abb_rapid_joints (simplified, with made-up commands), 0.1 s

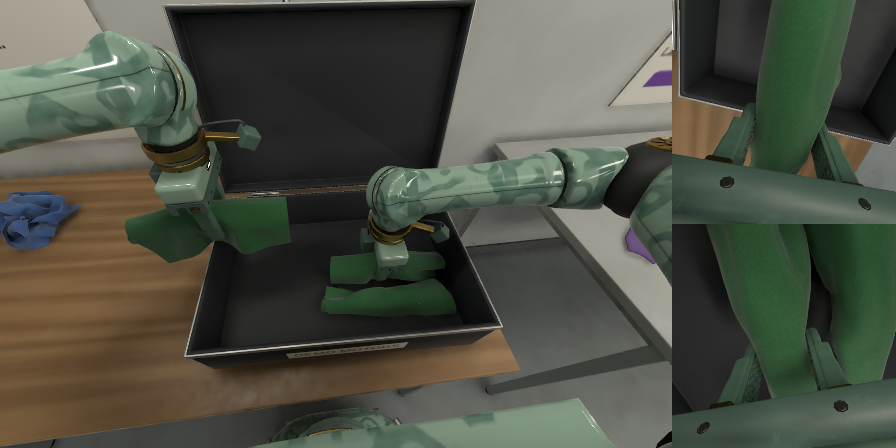R joints 89 37 -100 116 103 -95 22, 413 -130 45, 1 0 -100, -100 3 -1, 40. L joints 105 39 -90 112 132 -112 20, 450 151 194, -1 0 -100, -100 -1 1, 49. Torso joints 288. Base. Head -7 52. Camera 162 -9 517, 62 -7 -78, -12 -99 0
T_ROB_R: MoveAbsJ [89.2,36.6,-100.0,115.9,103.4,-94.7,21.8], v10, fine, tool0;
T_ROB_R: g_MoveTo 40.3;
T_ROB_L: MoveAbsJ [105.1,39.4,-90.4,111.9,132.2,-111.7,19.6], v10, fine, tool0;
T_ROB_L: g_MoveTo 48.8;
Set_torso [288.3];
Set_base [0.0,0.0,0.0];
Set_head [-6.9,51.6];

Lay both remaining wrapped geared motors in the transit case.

T_ROB_R: MoveAbsJ [89.0,36.9,-100.4,117.4,102.9,-94.6,23.0], v60, fine, tool0;
T_ROB_R: g_MoveTo 34.6;
T_ROB_L: MoveAbsJ [105.3,39.4,-90.4,112.0,132.4,-111.8,19.7], v20, fine, tool0;
T_ROB_L: g_MoveTo 43.0;
Set_base [0.0,0.1,0.0];
Set_head [-6.7,51.6];
